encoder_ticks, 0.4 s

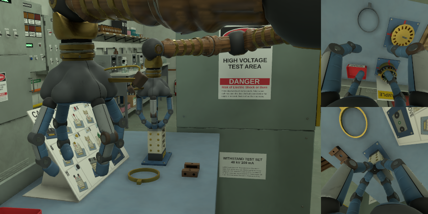R joints 34 82 -92 94 82 -89 128, 713 -113 993, -1 0 -100, 38 -92 0, 20, tips 0 -19 177, 20 -1 177, 2 20 177, -20 1 177. L joints 87 85 -86 113 87 -95 4, 539 541 1079, 0 0 -100, -93 37 0, 99, tips 0 59 179, 60 0 179, 0 -59 179, -59 0 179. Torso joints 385. Camera 155 1022 1274, 42 -89 -17, -91 -42 -2
2433,2978,998,3118,2977,1041,3504,20,0,-19,177,20,-1,177,2,20,177,-20,1,177,3035,3015,1069,3337,3036,962,2095,99,0,59,179,60,0,179,0,-59,179,-59,0,179,385

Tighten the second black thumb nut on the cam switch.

2434,2957,1020,3117,2959,1020,3938,5,0,-5,169,-1,4,165,-4,-2,164,2,-3,163,3035,3015,1069,3337,3036,962,2095,99,0,59,179,60,0,179,0,-60,179,-60,0,179,385
